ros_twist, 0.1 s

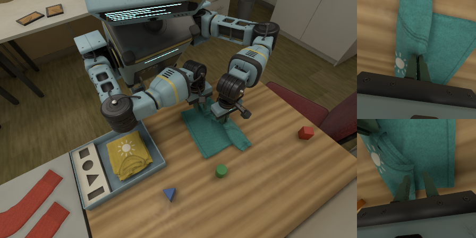R 420 52 799, 17 7 -98, -12 -99 -9, 30. L 532 90 815, 0 5 -100, -7 -100 -5, 4. Base. Camera 814 -258 1456, -51 24 -83, 52 85 -6

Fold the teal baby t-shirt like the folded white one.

right_twist: {linear: {x: -0.010, y: -0.049, z: -0.003}, angular: {x: 0.21, y: 0.02, z: 0.08}}
right_gripper: {position: 0.026}
left_twist: {linear: {x: 0.000, y: 0.024, z: 0.034}, angular: {x: 0.11, y: 0.03, z: 0.00}}
left_gripper: {position: 0.006}
cmd_vel: {linear: {x: 0.000, y: 0.000}, angular: {z: 0.00}}
